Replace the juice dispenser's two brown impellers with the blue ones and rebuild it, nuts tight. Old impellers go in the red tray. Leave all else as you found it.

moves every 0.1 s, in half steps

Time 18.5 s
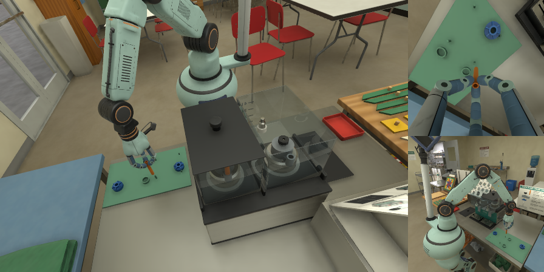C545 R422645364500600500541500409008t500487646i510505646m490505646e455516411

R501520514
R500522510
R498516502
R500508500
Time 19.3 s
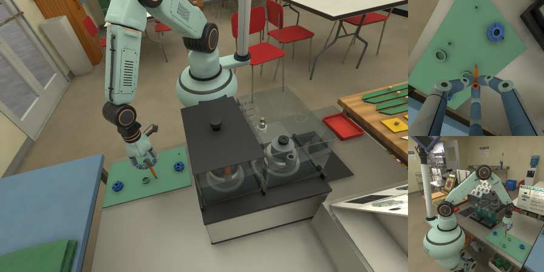C545 R422649366500600500541500409008t500487646i510505646m490505646e454517410

hold
R500502498
R500506498
R500510500
R500510500
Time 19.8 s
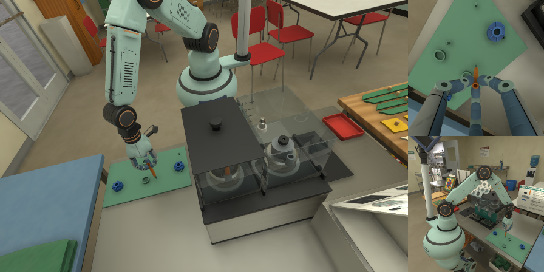C545 R422650366500600500541500409008t500487646i510505646m490505646e453518409

R500510500
R500500500
hold
hold
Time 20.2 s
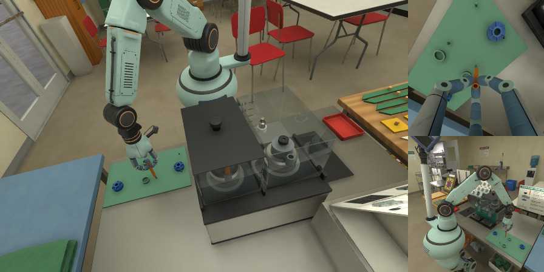C545 R422651366500600500541500409007t500488646i510505646m490505645e453519409

R500500500
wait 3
R500502500
R500504500
R500504500
R500504500
hold
hold
R500502500
R502500500
hold
R498500498
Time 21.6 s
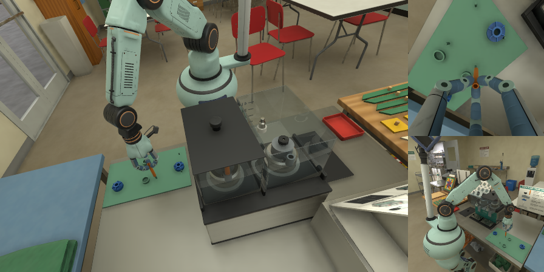C545 R422651366500600500541500409007t500488646i510505646m490505645e453518409

R496500499
R496502501
hold
R500504502
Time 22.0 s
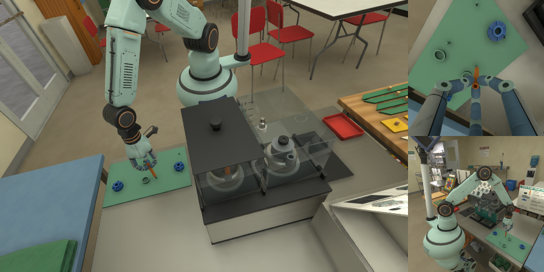C545 R421651366500600500541500409007t500488646i510505646m490505645e453519409

R502504500
hold
hold
R502500502
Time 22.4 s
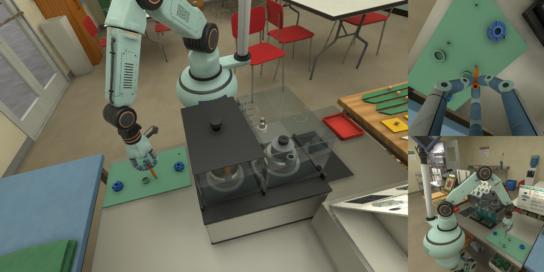C545 R422651366500600500541500409007t500488646i510505646m490505645e453519409

R501500504
hold
R502498500
Rt500508496i492495496m508496496
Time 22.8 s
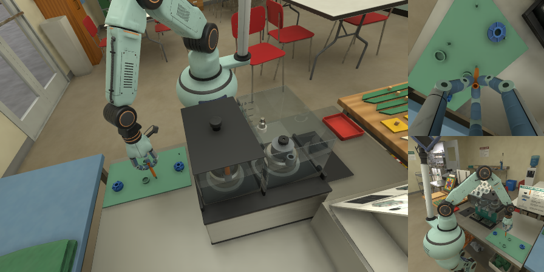C545 R422651366500600500541500409007t500488646i510505646m490505645e453518409

R502502500
R500506500
R500506500
R500504500
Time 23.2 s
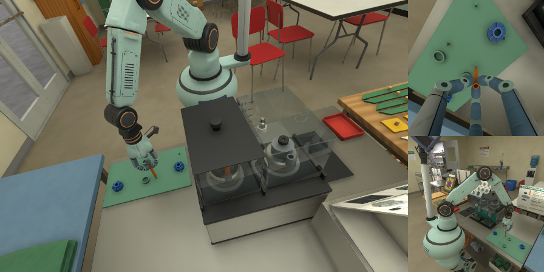C545 R422651366500600500541500409008t500488646i510506646m490506646e453519409

R500504500
R500504500
R500504500
R500504500
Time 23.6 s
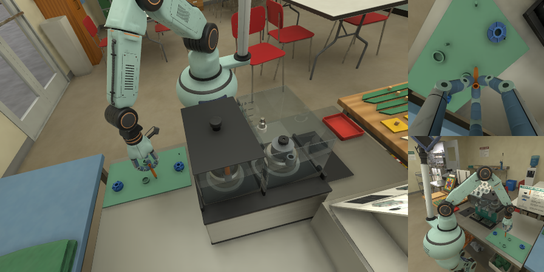C545 R422652366500600500541500409008t500488646i510506646m490506646e453519408

R500504500
R500504500
R500504500
R500504500
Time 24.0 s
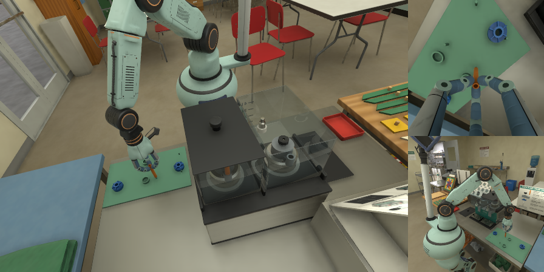C545 R422653366500600500541500409008t500488646i510506646m490506646e453520408

R500504500
R500504500
R500506500
R500506500
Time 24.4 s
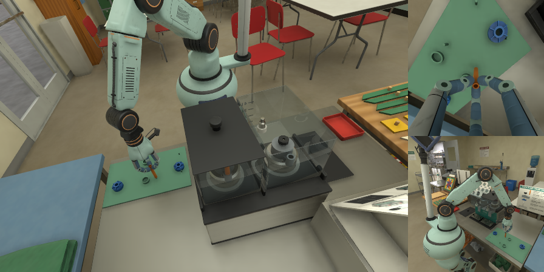C545 R422654366500600500541500409008t500488646i510506646m490506646e453521407

R500504500
R500504500
R500504500
R500504500
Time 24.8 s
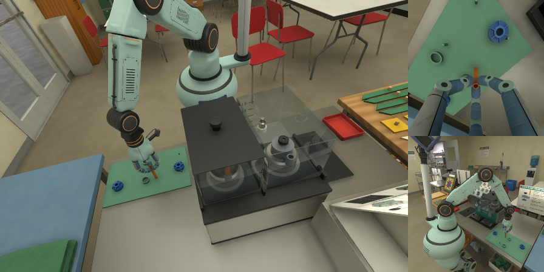C545 R422655366500600500541500409008t500488646i510506646m490506646e452521407

R500504500
R500504500
R500504498
R500504498
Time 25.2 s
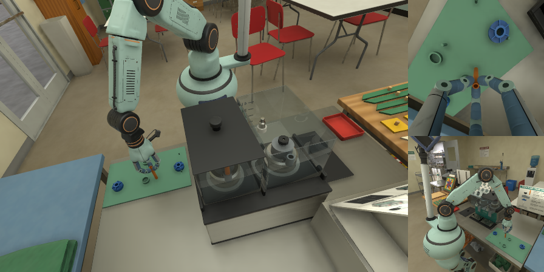C545 R422656366500600500541500409008t500488646i510506646m490506646e452522407

R500506500
hold
R500506502
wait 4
R500504500
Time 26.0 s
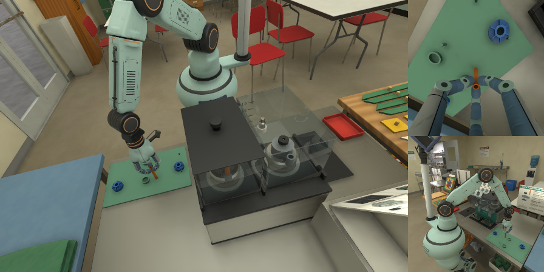C545 R422657366500600500541500409007t500488645i510506646m490506646e452522406

R500500500
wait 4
R500504500t500506497i493495496m507497497
Rt500502499i497498499m503499499
R500502500t500499500i501500500m499500500
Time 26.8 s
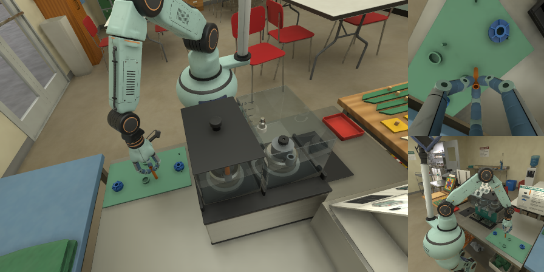C545 R422656366500600500541500409008t500488646i510506646m490506646e452522406

R500498500t500497500i503501500m498501500
R500480500t500496500i504502500m496502500
R500454500500506500500t500485500i514508500m487508500
R506428501500526500500
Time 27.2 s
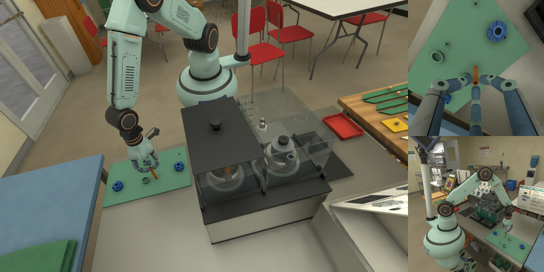C545 R422651366500600500539500408021t500481646i516509646m484509646e453519409

R514408499500544500500
R522392496500554500500t500497501
R526384495500556500500
R527382495502556500500
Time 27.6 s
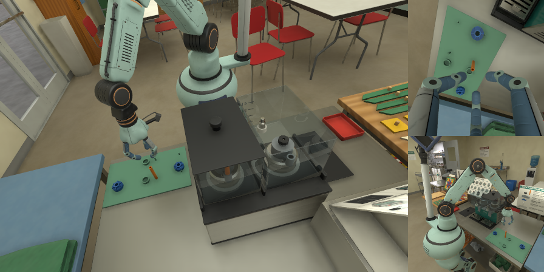C545 R426629365500600499503499400041t500471647i525514646m476514646e461506419

R527382495502556500500
R531384494500556500500
R537386493500554498500
R547390491502554498500
